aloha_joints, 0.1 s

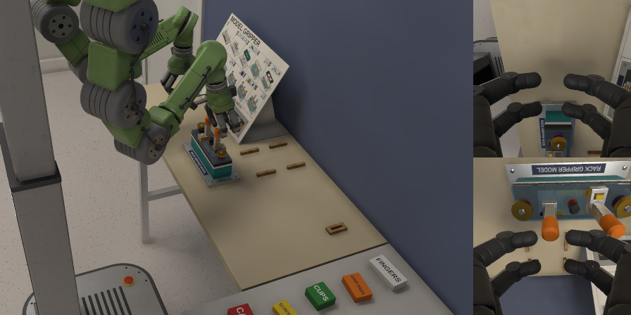R joints -34 -11 27 100 125 133 73, 420 -3 148, 22 2 -98, -1 100 2, 28, tips 19 -22 130, 18 22 131, -18 21 130, -18 -21 130. L joints 10 -25 42 93 125 142 -67, 386 249 121, 0 0 -100, 100 -3 0, 22, tips 18 19 131, 18 -19 131, -18 -18 130, -18 19 130. Torso joints 821. Base. Camera -173 -1188 1050, 38 70 -60, 90 -42 8
[0.170, -0.443, 0.731, 1.628, 2.184, 2.471, -1.166, 0.17, 0.018, 0.019, 0.131, 0.018, -0.019, 0.131, -0.018, -0.018, 0.130, -0.018, 0.019, 0.130, -0.586, -0.186, 0.470, 1.748, 2.187, 2.313, 1.267, 0.22, 0.019, -0.022, 0.130, 0.018, 0.022, 0.131, -0.018, 0.021, 0.130, -0.018, -0.021, 0.130, 0.821, 0.000, 0.000, 0.000]

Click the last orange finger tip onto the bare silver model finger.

[0.169, -0.443, 0.731, 1.629, 2.183, 2.471, -1.165, 0.17, 0.018, 0.019, 0.131, 0.018, -0.019, 0.131, -0.018, -0.018, 0.130, -0.018, 0.019, 0.130, -0.507, -0.238, 0.573, 1.755, 2.107, 2.459, 1.088, 0.21, 0.019, -0.022, 0.130, 0.018, 0.022, 0.131, -0.018, 0.021, 0.130, -0.018, -0.021, 0.130, 0.821, 0.000, 0.000, 0.000]
